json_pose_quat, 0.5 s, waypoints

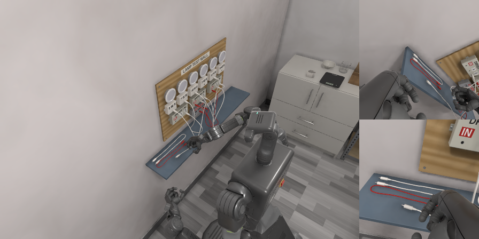R 435 -59 976, 5 45 -89, 98 -18 -3, 9, tips 18 29 107, 18 64 108, 6 43 74, -10 40 66, -21 39 60. L 313 204 1009, 7 -100 -6, -94 -9 32, 9, tips 18 -30 106, 17 -65 108, 6 -43 74, -10 -40 66, -21 -39 60. Base. Camera -172 703 2149, 49 -54 -68, -77 -64 -5
{"right": {"position": [0.435, -0.059, 0.976], "rotation": [0.160, -0.749, -0.621, -0.167], "gripper": 0.009, "thumb": [0.018, 0.029, 0.107], "index": [0.018, 0.064, 0.108], "middle": [0.006, 0.043, 0.074], "ring": [-0.010, 0.040, 0.066], "little": [-0.021, 0.039, 0.060]}, "left": {"position": [0.313, 0.204, 1.009], "rotation": [0.543, 0.607, -0.402, 0.419], "gripper": 0.009, "thumb": [0.018, -0.030, 0.106], "index": [0.017, -0.065, 0.108], "middle": [0.006, -0.043, 0.074], "ring": [-0.010, -0.040, 0.066], "little": [-0.021, -0.039, 0.060]}, "base": [0.000, 0.000, 0.000]}

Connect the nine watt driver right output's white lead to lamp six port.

{"right": {"position": [0.525, -0.040, 0.912], "rotation": [0.144, -0.731, -0.647, -0.160], "gripper": 0.010, "thumb": [0.018, 0.030, 0.107], "ring": [-0.010, 0.040, 0.065], "little": [-0.021, 0.039, 0.059]}, "left": {"position": [0.314, 0.204, 1.009], "rotation": [0.543, 0.607, -0.401, 0.419], "gripper": 0.010, "thumb": [0.018, -0.029, 0.106], "index": [0.017, -0.065, 0.107]}}
